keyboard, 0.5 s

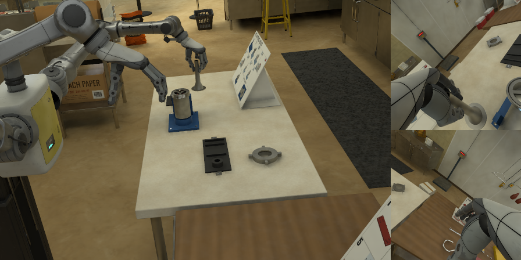R -182 404 1011, 0 100 0, 100 0 1, 104, tips 9 -10 133, 25 112 135, 7 113 135, -11 113 131. L -59 692 2002, 0 100 1, -94 0 33, 12, tips 16 -34 134, 26 -63 135, 7 -61 135, -11 -47 60. Base. Camera 1794, -4 45 89, 100 10 0

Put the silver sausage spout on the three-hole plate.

L> a54 r62 s79 e3 x12 middle 0 0 1
